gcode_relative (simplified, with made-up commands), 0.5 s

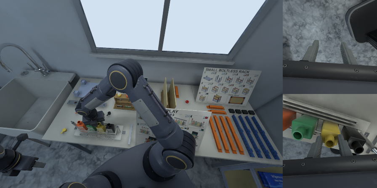R 406 102 121, 0 0 -100, -16 -99 0, 35. L 298 402 183, 0 0 -100, -50 -86 0, 50. Base. Head -25 52. Camera 41 -30 799, 56 -26 -79, -42 -91 0

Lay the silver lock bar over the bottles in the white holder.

T1 G91 G1 X4.8 Y-30.5 Z35.5 A0.3 B-0.3 C2.5 S35.1
T2 G91 G1 X60.8 Y-33.4 Z0.3 A-0.2 B0.1 C12.0 S59.8
